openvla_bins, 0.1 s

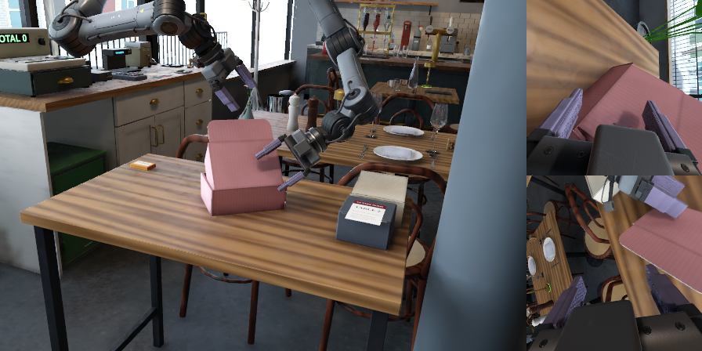R -57 -222 1204, 57 69 45, -46 72 -52, 90. L 21 -11 1128, -83 56 -2, -56 -82 12, 90. Camera 1305, 5 -94 -34

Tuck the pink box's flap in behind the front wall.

140 126 132 134 138 134 244 128 128 128 128 128 128 245
